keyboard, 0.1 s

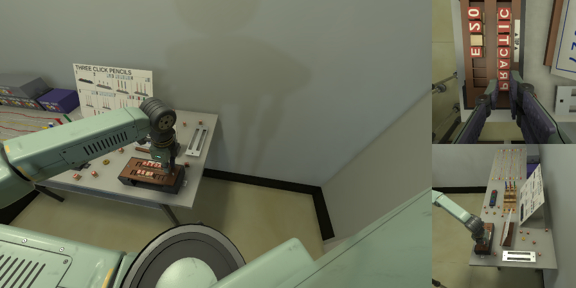R -180 484 319, -14 99 3, 19 0 98, 16. Base. Camera 1345, 0 75 66, 100 0 0

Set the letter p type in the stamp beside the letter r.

> z14
